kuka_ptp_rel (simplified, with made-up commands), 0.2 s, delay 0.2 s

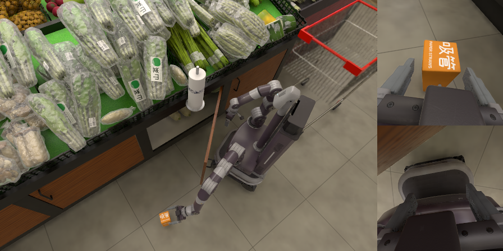R joints -40 -15 13 129 0 53 40, 231 -44 502, 0 0 -100, 0 -100 0, 94. L joints 84 82 -2 79 -54 -44 21, 243 765 202, 62 58 -53, 68 -73 1, 94. Torso joints 124. Camera -2 928 1980, 28 -43 -86, -83 -56 2

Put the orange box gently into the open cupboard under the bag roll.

L: PTP_REL {A1 -0.78, A2 2.83, A3 -1.16, A4 -4.09, A5 -1.72, A6 1.62, A7 3.02}
